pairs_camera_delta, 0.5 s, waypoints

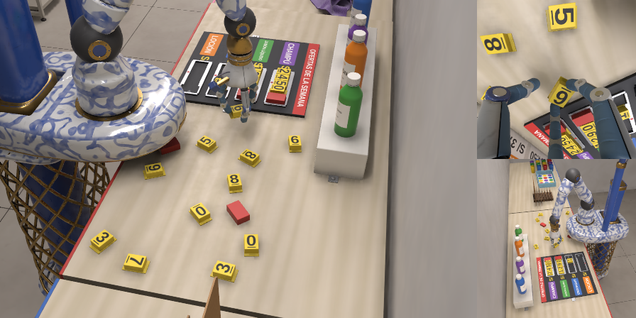R 3 -132 1432, 0 73 68, -28 -65 70, 47, tips 0 -38 147, 25 11 149, -26 12 149. Base. Camera 945, 0 -73 -68

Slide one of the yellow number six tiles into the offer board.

position x=-62 y=-87 z=+90 rotation rx=-0.4 ry=+20.2 rz=+18.6 grip=-14 thumb thumb_x=+0 thumb_y=+1 thumb_z=+0 index index_x=-12 index_y=-2 index_z=-3 middle middle_x=+12 middle_y=-2 middle_z=-3
